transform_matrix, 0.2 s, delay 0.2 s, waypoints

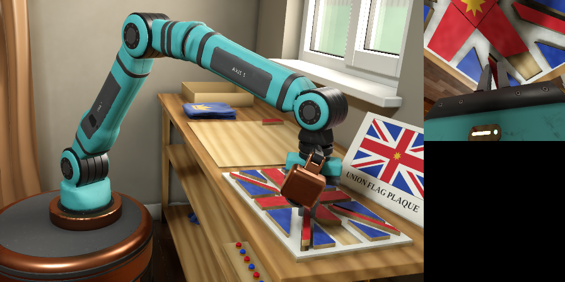R 208 -884 794, 0 1 -100, 64 -77 0, 14. Camera -480 -1409 1202, 59 75 -30, 79 -61 5
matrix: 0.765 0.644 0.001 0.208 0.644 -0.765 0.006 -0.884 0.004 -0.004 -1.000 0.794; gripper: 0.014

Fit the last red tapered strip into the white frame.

matrix: 0.757 0.653 0.001 0.208 0.653 -0.757 0.005 -0.884 0.004 -0.003 -1.000 0.784; gripper: 0.000
